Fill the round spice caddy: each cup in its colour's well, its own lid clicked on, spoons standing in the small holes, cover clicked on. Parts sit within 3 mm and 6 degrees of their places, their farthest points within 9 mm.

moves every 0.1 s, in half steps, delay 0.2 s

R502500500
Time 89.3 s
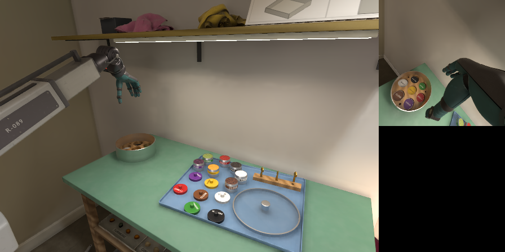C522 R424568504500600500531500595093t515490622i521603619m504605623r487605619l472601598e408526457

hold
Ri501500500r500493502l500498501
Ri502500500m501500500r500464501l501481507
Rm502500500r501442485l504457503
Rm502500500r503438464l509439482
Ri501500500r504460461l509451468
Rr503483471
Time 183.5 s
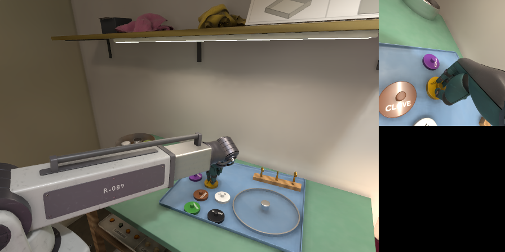C522 R518642442500600500479500598009t515536622i524561623m506560623r492532578l482533571e508588402

Rt500509497r500499496l502499496
Rt500508497r500499496l501499496
Rr500499496l501499496
R500490502r500499496l501499496
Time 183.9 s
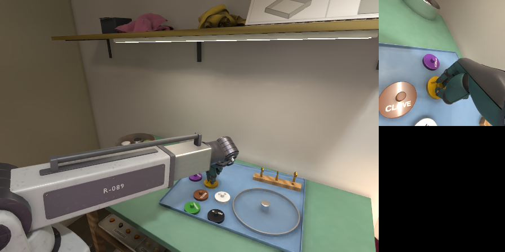C522 R518642442500600500479500598006t516538621i523561623m506559623r492530574l483531565e508588402

R500470502r500499496
R486446512r500499496l500500498
R464424530i500496499r500499496l500501498
R438424550
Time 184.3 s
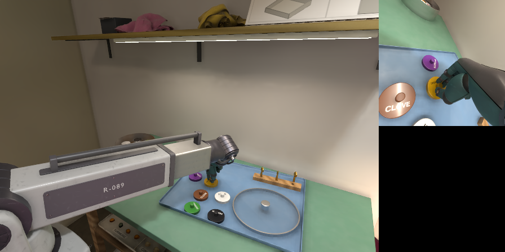C522 R518640443500600500479500598006t515538621i523560622m506558623r492529570l484530560e508586402

R417440567t501510496m500494498r500500496l500501499
R403462578t501512495i499495498m500494497l500501499
R396478583t500510496i499496499
R395488587t500508497i499496499m499495498r499500497
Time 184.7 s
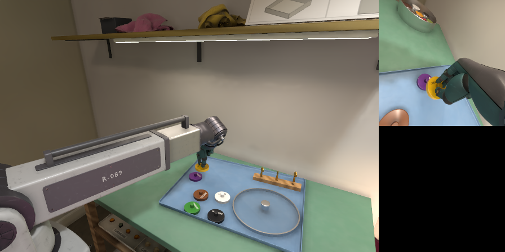C522 R507625452500600500479500598006t516538621i524560622m506558623r492528566l484531558e498574409

R396494585t500509497i499495499m499494498
R394496585t500511496i499494499
R394496585t501512495i499493498m500493497
R394496585r500501499
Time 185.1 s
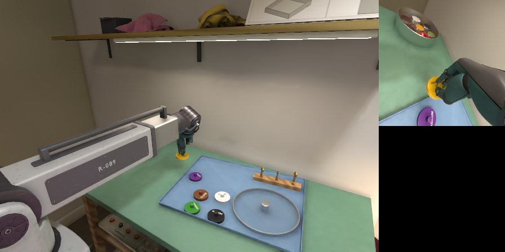C522 R485622469500600499479501598006t516538621i524561622m506558623r492528564l483531556e480571423

R396496585t501514495m500492497
R396496585i498493498
R396494585
R396494585
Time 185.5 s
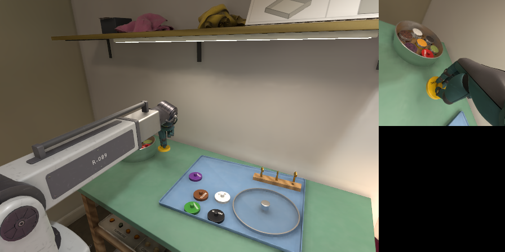C522 R463621486500600499479501598005t516539621i524560622m506558623r492529564l483531556e462570438

R398496583
R398500583
R401504580
R417512567
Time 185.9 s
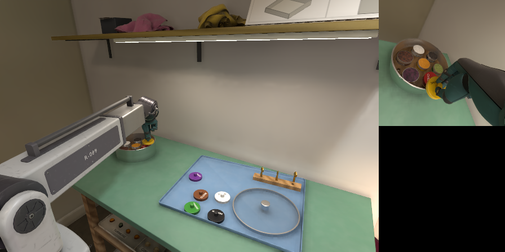C522 R444620502501600499479501598005t516539622i524560622m506558623r492529564l483531556e444569454

R445522545
R473522524
R490512508t500511496i499494499m499493497
Rt500509496i499495499m499494497
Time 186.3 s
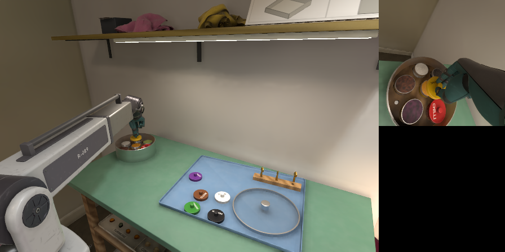C522 R424622518501600499479501598005t516539622i524560622m506558623r492529564l483531556e430571467

hold
R504500501
Rm500495498
hold
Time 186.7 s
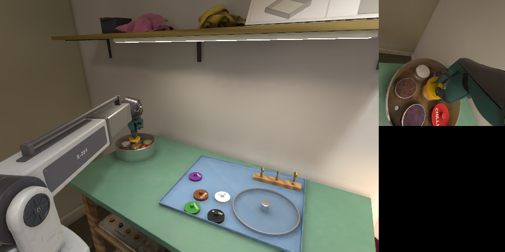C522 R422624519500600500479500598005t515538621i523560622m505557623r492529564l483531556e428573468

R504498499
hold
R504500501
hold
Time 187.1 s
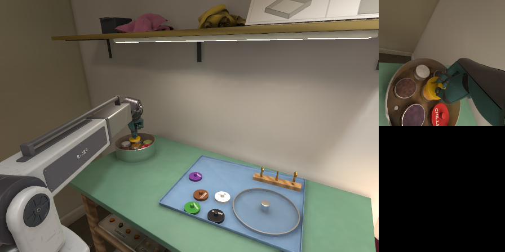C522 R423624519500600500479500598005t515538621i523560622m505558623r492529564l483531556e429573468

hold
R504522501
R506542501
R504542501
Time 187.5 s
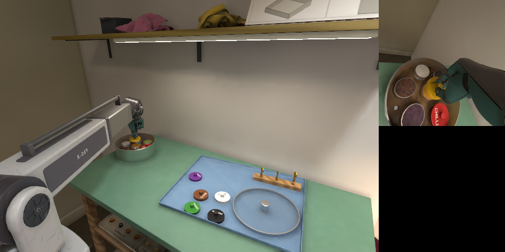C522 R423624519500600500479500598005t515538621i523560622m505558623r492529564l483531556e429573468

R502530498
R502522500
R502520500
R502520500
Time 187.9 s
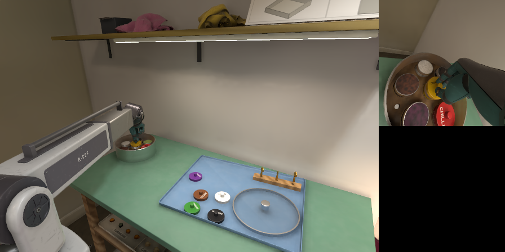C522 R423631519500600500479500598005t515538621i523560622m505558623r492529564l483531556e429579468

R502518500
R502524500t500511496
R502528500t500513496i499494499m500494498
Rt501514495i499493498m500493497
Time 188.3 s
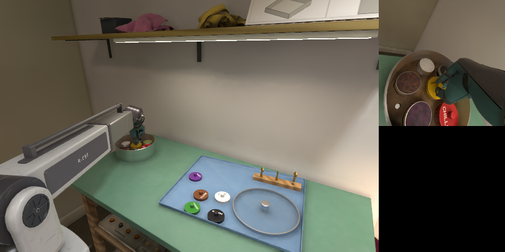C522 R423634519500600500479500598005t515538621i523560622m505557622r492529564l483531556e429582468

hold
hold
R502518500t501507498i499496499m500496499
R502510500t499500500i499500500m500500501r500499500
R502504500t500499500i500501500m500501500r500499500
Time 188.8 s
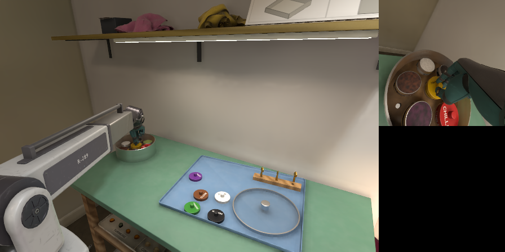C522 R423634519500600500479500598005t516539621i524560622m506558622r492529564l483531556e429582469

R502502500t500499500r500500499
R502500500t500499500i500501500m500502500r500501500
R502494498t500498500i500501500m500503500l500500501
R505474497t499494500i500505500m500507500r500500501
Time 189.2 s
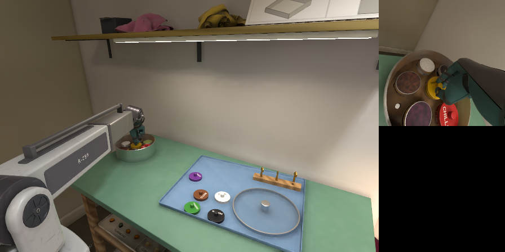C522 R423634519500600500479500598007t516537621i524561622m506558622r492528565l483531556e429582468

R514452490t499490500i500508500m500510500r499501506l500500506
R541442465t500492501m500507501r499501507l500500509
R570448435t500495501i500502500r500501505l500499508
R590468416m501501500r500501503l500501507
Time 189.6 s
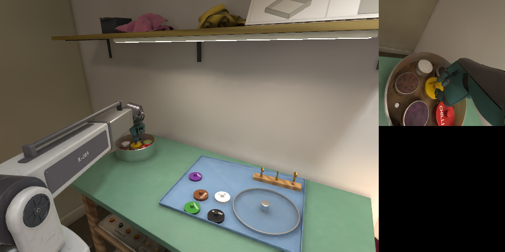C522 R424631518500600500479500598015t515534621i524565623m506563622r492529566l483531557e430577467

R597488410r500501503l499502504
R600506408l500502504
R600514408r499501503
R602516408l500500502
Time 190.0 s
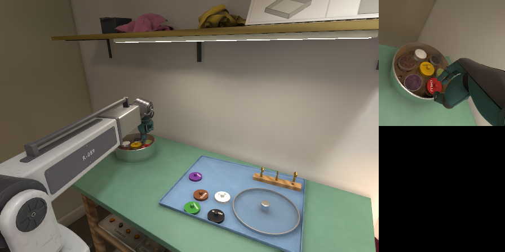C522 R441622502500600500479500598026t515527622i524568623m506569623r492531574l482532567e443571452

R600516408r500500502
R597516410l500500501
R600516408l501500501
R599516410l501500501
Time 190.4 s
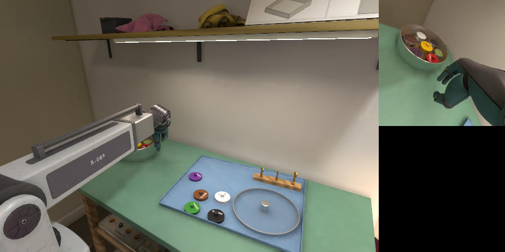C522 R461624483500600500479500598026t515527622i524568623m507569623r491532577l481532569e460574435

R599518410
R600518408
R599516410
R599516410
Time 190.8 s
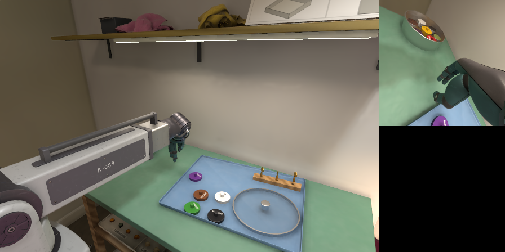C522 R481628464500600501479499598026t515527622i524568623m507569623r492531578l482532570e476576418

R599516410
R600516408
R599516410
R599518412
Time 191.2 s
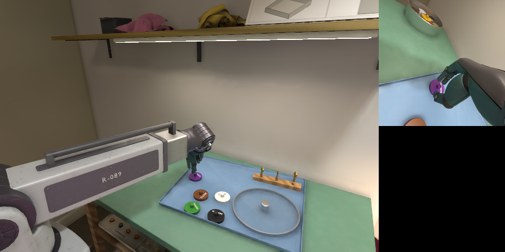C522 R501631445500600501479499598026t515527622i524568623m507569623r492531578l482532570e492579402

R592518419
R570518437
R548518458
R524512480
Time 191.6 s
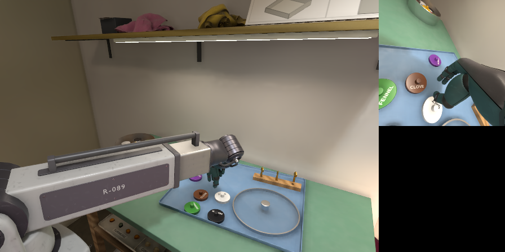C522 R521634426499600501479499598026t515527622i524568623m507569623r492531578l482532570e509582387

R509504495
hold
hold
hold
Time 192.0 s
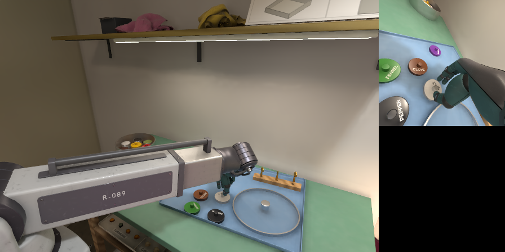C522 R527636420500600501479499598026t515527622i524568623m507569623r492531578l482532570e515583383

hold
hold
R497500504
hold
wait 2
